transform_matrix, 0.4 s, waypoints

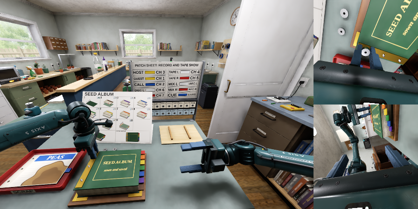R 370 -109 149, -3 100 -6, -1 -6 -100, 96. L 468 251 81, 0 -1 -100, -99 -15 0, 20. Base. Camera 121 -4 475, 90 -4 -43, -4 -100 0
right matrix: 1.000 -0.007 -0.031 0.370 0.030 -0.064 0.998 -0.109 -0.009 -0.998 -0.063 0.149; gripper: 0.096
left matrix: 0.147 -0.989 0.002 0.468 -0.989 -0.147 -0.013 0.251 0.014 0.000 -1.000 0.081; gripper: 0.020
base: 0.000 0.000 0.000

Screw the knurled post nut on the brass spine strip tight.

left matrix: -0.738 -0.674 0.001 0.469 -0.674 0.738 -0.007 0.251 0.004 -0.006 -1.000 0.081; gripper: 0.014
